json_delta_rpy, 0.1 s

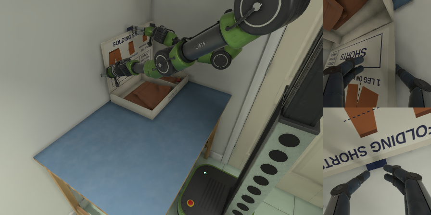R 811 -217 426, 100 2 -3, -1 98 22, 30, tips 0 -24 146, 12 22 146, -12 22 146. L 842 10 201, 64 -49 -59, 61 79 0, 63, tips 0 42 146, 12 -38 146, -12 -38 147. Base. Camera 46 737 822, 39 -65 -65, -85 -53 2

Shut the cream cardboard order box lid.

{"right": {"grip": 0.24}, "left": {"position": {"x": -0.9, "y": -0.7, "z": -0.6}, "grip": 0.51}}
